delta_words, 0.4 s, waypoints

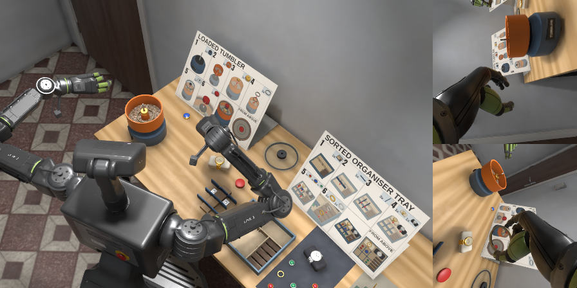R -22 1298 946, 31 89 33, -63 -6 77, 43, tips 15 8 125, 15 87 126, 6 44 66, -10 42 59, -22 41 53. L -456 1346 1240, 38 53 76, -93 22 31, 37, tips 15 -21 125, 24 -73 126, 6 -73 125, -10 -40 66, -21 -39 59. Base. Camera 1522, -1 82 58, 100 1 0

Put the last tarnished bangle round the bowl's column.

R left 125 away 87 tipnear 10 cw 5 tipleft 11 close 15t500506500i500494499m500500500r500499500l501500500 L right 0 tipaway 0 close 1t500500500m499500500r500500500l500500500 B500500500
